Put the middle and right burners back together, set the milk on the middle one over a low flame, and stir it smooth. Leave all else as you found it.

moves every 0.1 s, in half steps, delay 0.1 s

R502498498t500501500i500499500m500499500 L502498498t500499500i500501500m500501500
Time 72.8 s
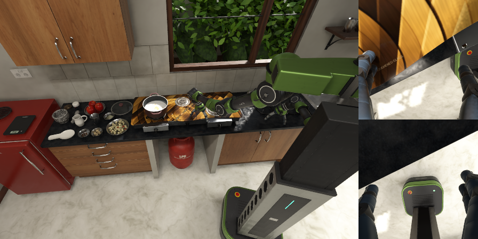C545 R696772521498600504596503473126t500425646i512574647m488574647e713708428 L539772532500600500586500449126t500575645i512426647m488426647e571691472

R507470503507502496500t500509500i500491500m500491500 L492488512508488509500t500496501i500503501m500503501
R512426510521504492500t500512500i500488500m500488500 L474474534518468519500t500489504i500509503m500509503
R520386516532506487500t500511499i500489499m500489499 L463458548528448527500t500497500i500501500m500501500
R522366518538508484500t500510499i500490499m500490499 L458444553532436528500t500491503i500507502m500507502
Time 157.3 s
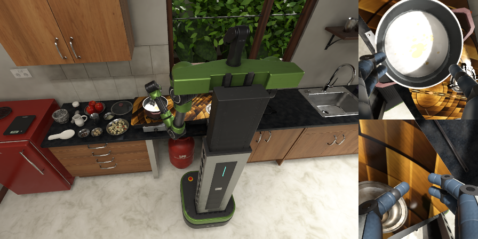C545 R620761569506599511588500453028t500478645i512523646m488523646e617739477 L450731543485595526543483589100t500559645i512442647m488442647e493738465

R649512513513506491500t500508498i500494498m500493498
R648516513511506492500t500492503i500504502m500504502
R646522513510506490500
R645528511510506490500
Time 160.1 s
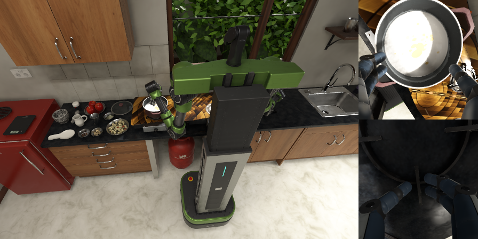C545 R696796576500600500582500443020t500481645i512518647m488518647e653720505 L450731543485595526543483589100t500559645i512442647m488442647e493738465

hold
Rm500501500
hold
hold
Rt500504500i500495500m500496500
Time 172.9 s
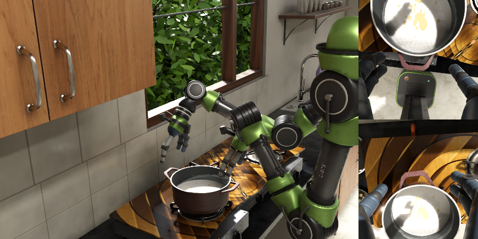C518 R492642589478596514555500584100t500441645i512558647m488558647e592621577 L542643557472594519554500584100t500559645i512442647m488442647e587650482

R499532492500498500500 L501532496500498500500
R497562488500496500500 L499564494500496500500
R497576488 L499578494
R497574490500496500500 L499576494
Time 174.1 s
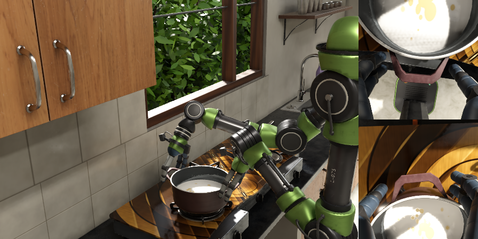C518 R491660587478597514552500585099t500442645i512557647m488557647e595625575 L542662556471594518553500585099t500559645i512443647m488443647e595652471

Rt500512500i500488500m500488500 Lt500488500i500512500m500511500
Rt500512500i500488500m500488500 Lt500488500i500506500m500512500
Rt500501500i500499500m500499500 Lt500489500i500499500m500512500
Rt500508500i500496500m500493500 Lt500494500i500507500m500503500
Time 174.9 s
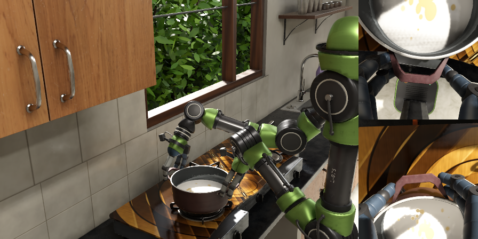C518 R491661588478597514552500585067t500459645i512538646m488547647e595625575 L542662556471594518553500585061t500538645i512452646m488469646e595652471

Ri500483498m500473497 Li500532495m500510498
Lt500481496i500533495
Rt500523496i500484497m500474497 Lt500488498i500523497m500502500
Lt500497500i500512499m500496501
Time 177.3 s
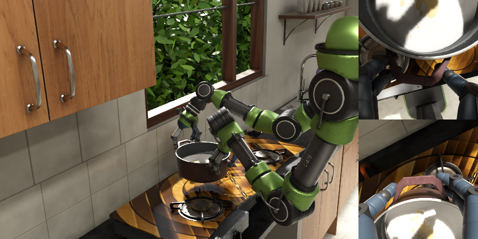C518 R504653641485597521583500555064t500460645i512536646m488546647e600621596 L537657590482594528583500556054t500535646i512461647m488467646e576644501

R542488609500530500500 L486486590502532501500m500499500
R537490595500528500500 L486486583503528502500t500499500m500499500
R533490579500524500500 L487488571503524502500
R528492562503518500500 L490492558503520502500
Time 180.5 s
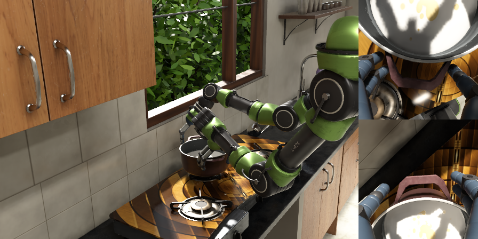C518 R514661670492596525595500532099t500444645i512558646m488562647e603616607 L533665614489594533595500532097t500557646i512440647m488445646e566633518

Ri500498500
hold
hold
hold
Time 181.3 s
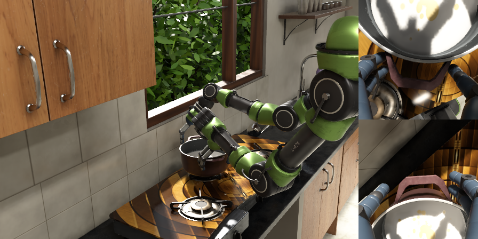C518 R514661670492596525595500532095t500444645i512556646m488556646e603616607 L533665614489594533595500531095t500557646i512444646m488445646e566633518

R501496496
hold
hold
R502454497 L502454497
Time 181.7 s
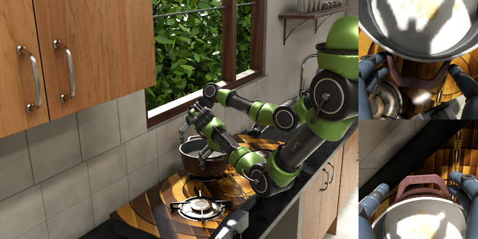C518 R514661670492596525595500532095t500444645i512556646m488556646e603616607 L533664613489594533595500531095t500557646i512444646m488445646e566633518

R503414492t500505500i500495500m500495500 L501410493t500497499i500505500m500505500
R517392472505496504500t500513500i500487500m500487500 L494382478500492500500t500489499i500512500m500513500
R533406445511492509500t500513500i500487500m500487500 L487386455501482498500t500489500i500512500
R553440412519486512500t500513500i500487500m500488500 L476418418502468497500t500487500i500512500m500512500
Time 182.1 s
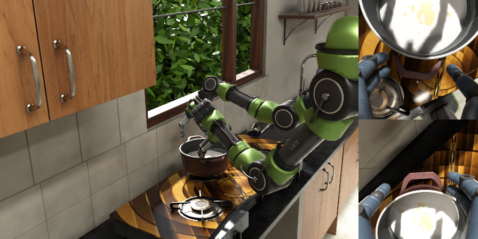C518 R515649668490596526595501533079t500452645i512548646m488548646e604618605 L532652612489594533594500533081t500550645i512451646m488452646e565632519

R567468388523482516500t500512500i500488500m500488500 L465450386504456495500t500487500i500512500m500512500
R578488371526480518500t500512500i500488500m500488500 L456476362505450494500t500488500i500512500m500512500
R581496363526478518500t500512500i500488500m500488500 L453488352505446494500t500488500i500512500m500512500
R583500362528478519500t500512500i500488500m500488500 L452496351503444492500t500488500i500512500m500511500
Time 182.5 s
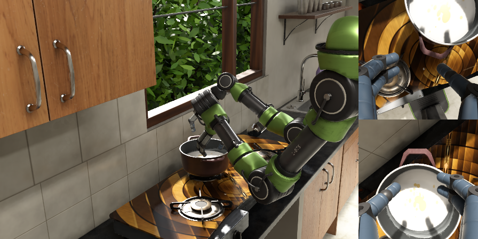C518 R524643654480592535591504540054t500465645i512535646m488536646e613631595 L528643597484593532586497551056t500537645i512464647m488465646e566637511

R583502364528478519500t500507500i500489500m500489500 L453498352502444494500t500496500i500503500m500503500
R582502366528478519500t500507498i500495499m500495499 L453498352502444494500t500488497i500510498m500510498
R583502367528478519500t500503500i500498500m500498500 L453498352504444495500t500498500i500502500m500501500
R583502367528478519500t500505499i500496499m500496499 L453498352504444495500t500489497i500509498m500509498
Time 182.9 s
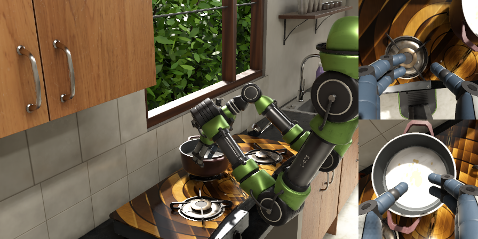C518 R536643633465582545585507552030t500476645i512523646m488524646e632646578 L520643573478593528566493575036t500526645i512473646m488474646e569644496

R582504366527478521500t500514496i500489497m500489497 L453498352504444495500t500502501i500500501m500499501
R578512373527478521500t500501500i500499500m500499500 L453498352504444495500m500499501
R571524386527478521500t500508498i500494499m500493499 L453498352502442494500
R561548403528478519500t500492503i500504502m500504502 L452498353502442494500
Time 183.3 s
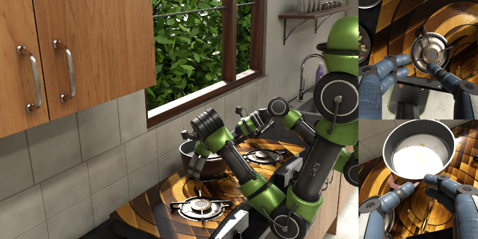C518 R550644610449568553576507564016t500484643i512518645m488518645e663652559 L511643546473594523536488593030t500524645i512477646m488477646e576649482

R550570420528478519500 L452498353502442494500
R538598441528478519500 L452498353504444495500
R530618458527476521500 L450498352504444495500
R523636470528478522500 L450498352504444495500
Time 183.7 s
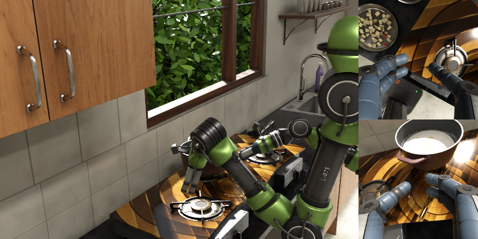C518 R557653598437555555568505573024t500479645i512520646m488520646e681649552 L504642526471594517509485599031t500525645i512476647m488476647e579650476

R520638480527480521500 L450498352502444494500
R516604489519488515500 L450498352502444494500
R512558497511494509500 L454498360502446494500
L466498397502460497500
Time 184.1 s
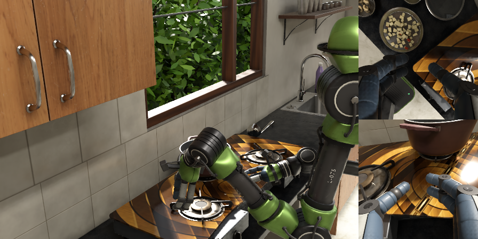C518 R559673594426540553559501581026t500478646i512520646m488521646e692645548 L496642502470595510478483596031t500525645i512476647m488476647e580650472

hold
hold
hold
L501498498
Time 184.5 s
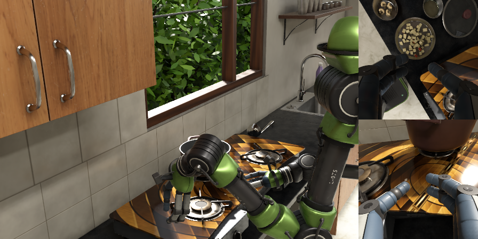C518 R560676594424538554558500581026t500478646i512520646m488521646e692645547 L492642489470595506461482590031t500525645i512476647m488476647e579650470

hold
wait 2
R502500501
hold
hold
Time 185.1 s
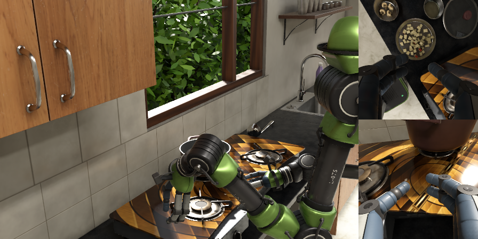C518 R560676594424538553558500582026t500478646i512520646m488521646e692645547 L492642489470595506461482590031t500525645i512476647m488476647e579650470

hold
hold
B494494500
B483483500
B472471500
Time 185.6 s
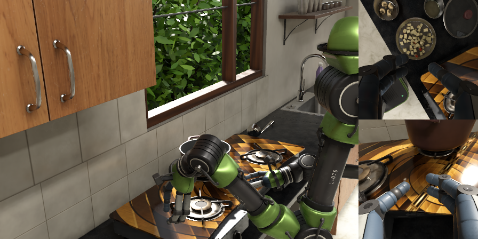C518 R561677594425538554558500582026t500478646i512520646m488521646e693645548 L493643489470595506461483590031t500525645i512476647m488476647e580650470

B465464500
L516492502499500502500 B463462500
L504498501 B465464500
B472471500
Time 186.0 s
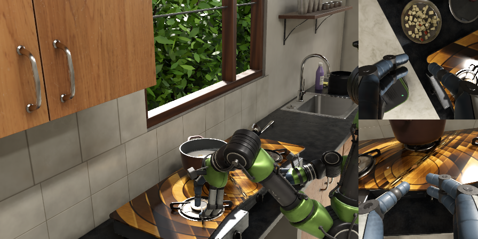C518 R585676599424537554558501582026t500478646i512520646m488521646e713645551 L517641493469595505461482590031t500525645i512476647m488476647e600650474

B482481500
R490502497 B493493500
hold
hold
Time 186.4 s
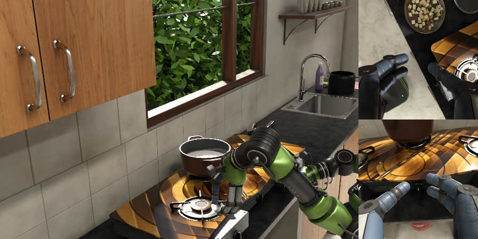C518 R593676600424538553558500582026t500478646i512520646m488521646e725645554 L525642495470595505461483590031t500525645i512476647m488476647e612650476

hold
hold
hold
hold
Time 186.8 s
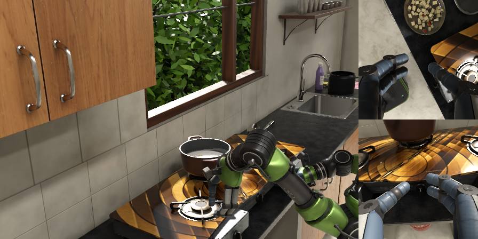C518 R592676600424538554558500582026t500478646i512520646m488521646e724645553 L524642494470595505461483590031t500525645i512476647m488476647e611650476

hold
hold
hold
hold
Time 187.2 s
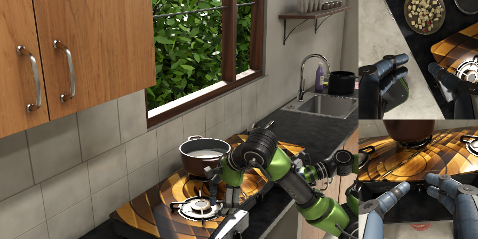C518 R592676600424538553558500582026t500478646i512520646m488521646e725645553 L524642495470595505461483590031t500525645i512476647m488476647e612650476

hold
R503530500
R504564498
R502602497
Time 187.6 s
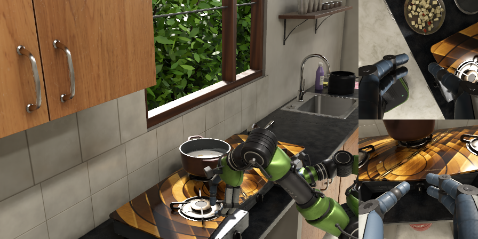C518 R593680600424538553558500582026t500478646i512520646m488521646e724645554 L524642495470595505461483590031t500525645i512476647m488476647e612650476

R501616498
R503592500
hold
hold
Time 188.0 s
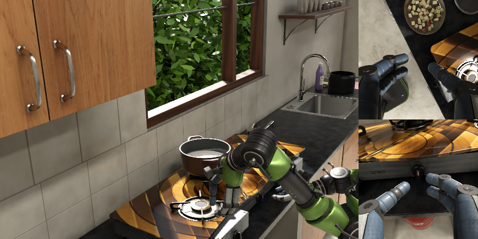C518 R592695600424538554558500582026t500478646i512520646m488521646e721646555 L524642495470595505461483590031t500525645i512476647m488476647e612650476

hold
hold
hold
R474514518
R450526535502498501500
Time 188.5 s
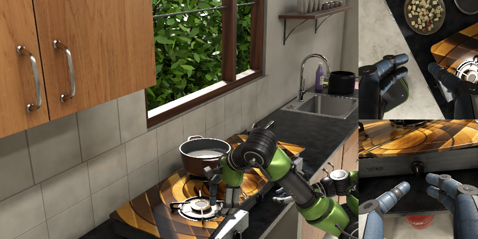C518 R593696600424538554558500582026t500478646i512520646m488521646e720647555 L524642495470595505461483590031t500525645i512476647m488476647e612650476

R440530542
R448526538
R458520531
R469516524
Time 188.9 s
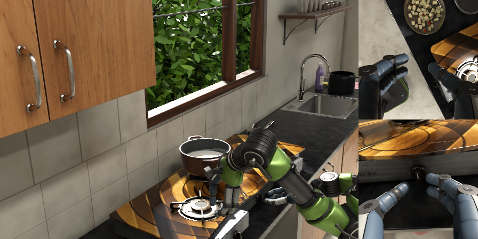C518 R584700605424537553557500582026t500478646i512520646m488521646e711649558 L524642495470595505461483590031t500525645i512476647m488476647e612650476

R481510515
hold
hold
Rt500504500i500496500m500496500
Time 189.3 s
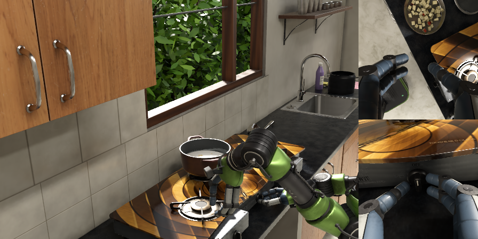C518 R580703608424537553557500582026t500478646i512520646m488521646e706650560 L524642495470595505461483590031t500525645i512476647m488476647e612650476

Rt500505500m500495500
Rt500505500i500495500m500495500
Rt500505500i500499500m500495500
Rt500505500i500501500m500495500
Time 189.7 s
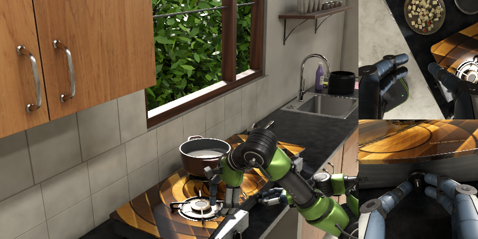C518 R580703609424537553557500582018t500482646i512518647m488517647e706650560 L524642495470595505461483590031t500525645i512476647m488476647e612650476

Rt500505500i500501500m500495500
Rt500501500m500495500
Rm500495500
Rt500506498i500496499m500496499
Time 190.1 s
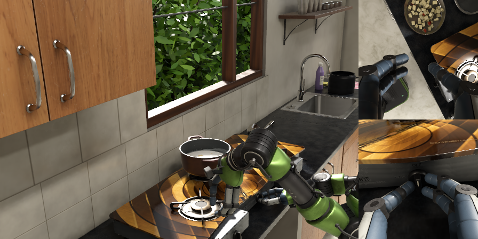C518 R580703608424537553557500582012t500486646i512519647m488512647e706650560 L524642495470595505461483590031t500525645i512476647m488476647e612650476

Rt500508497i500494498m500496498
Rt500509496i500494498m500495497
Rt500507498i500496499m500496498
Rt500506498i500495499m500496498
Rm500495498
Rt500507497i500494498m500494498
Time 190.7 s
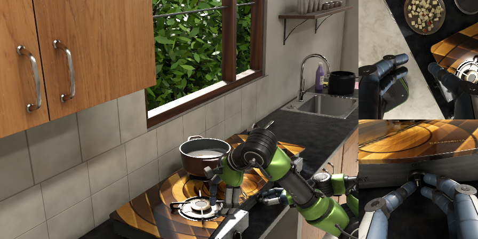C518 R580703608424537553557500582008t500489645i512517646m488510646e706650560 L524642495470595505461483590031t500525645i512476647m488476647e612650476

Rt500508497i500493498
Rt500509496m500493497
Rt500510496i500492498
R500500500501498498500i500491497m500492496
R500500500512494491500t500511495i500490497m500491496
R500500500524488483500
R499498502534484476500t500513494i500489496m500491496
R499498502538480471500
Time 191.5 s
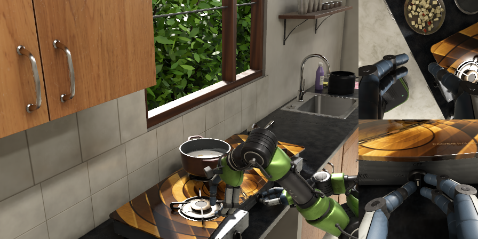C518 R580703608424537554554491583007t500489645i512518646m488509646e706650560 L524642495470595505461483590031t500525645i512476647m488476647e612650476

R499500502539480470500
R498500503539480470500i500487496m500493497
R498500503539478472500
R498500503538478471500
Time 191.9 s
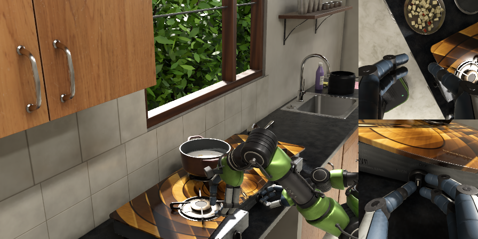C518 R580702608424537554541462583008t500488645i512519646m488508645e706651560 L525642495470595505461483590031t500525645i512476647m488476647e612650476

R496500502538478471500t500512494i500489497
R495500504539480470500t500509497i500492499m500497499
R495500504538480471500t500505498i500494500m500499500
R494500505538480471500
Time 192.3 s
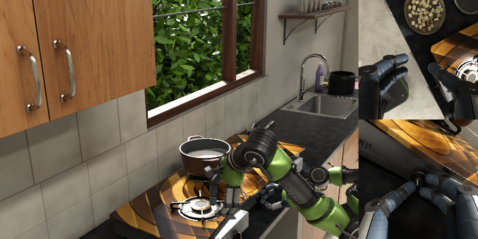C518 R580702608424537554527442577009t500488646i512519646m488508645e705651561 L525642495470595505461483590031t500525645i512476647m488476647e612650476

R494502505536480470500
R494502505536480470500
R491500505535480471500
R488500506535480471500
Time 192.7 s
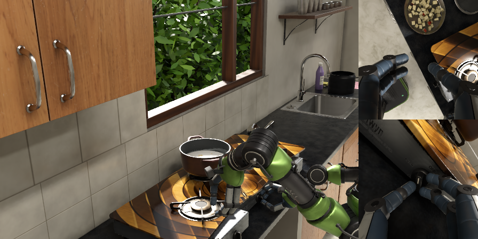C518 R581703608424537554508423564009t500488645i512521647m488508646e704651562 L525642494470595505461483590031t500525645i512476647m488476647e612650476

R488498506535480471500
R485498506536480470500
R485498506536482470500
R484500505535482471500
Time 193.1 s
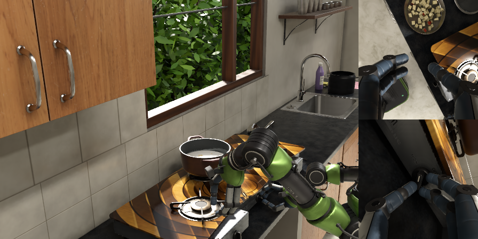C518 R582702608424537553493413549007t500490644i512521647m488507646e704651563 L525642495470595505461483590031t500525645i512476647m488476647e612650476

R484500505535482471500
R484500505535482471500
R484502505533482470500
R485502506533482470500
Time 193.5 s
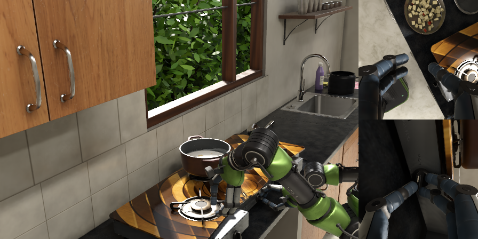C518 R581702608424536554477407530006t500490644i512519647m488507646e702651564 L525642494470595505461483590031t500525645i512476647m488476647e612650476

R485502506533482470500
R485502506535482471500
R486504505535484471500
R488504506534484473500
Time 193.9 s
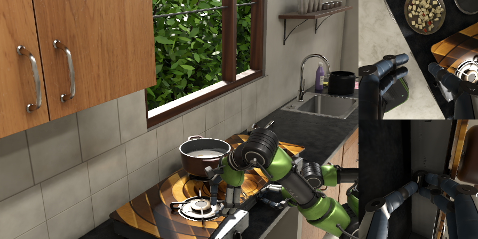C518 R581702608424537553462408509006t500490644i512519647m488508645e700651565 L525642494470595505461483590031t500525645i512476647m488476647e612650476

R488502506534484473500
R488502506535482474500
R488502506535482474500
R489500507535482474500
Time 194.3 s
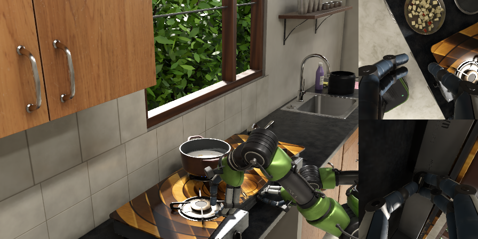C518 R581702608424538553448416485005t500491643i512518647m488508646e698651565 L525642494470595505461483590031t500525645i512476647m488476647e612650476

R489500507535482474500
R488500506538482474500
R488500506538482474500
R488500506538480474500
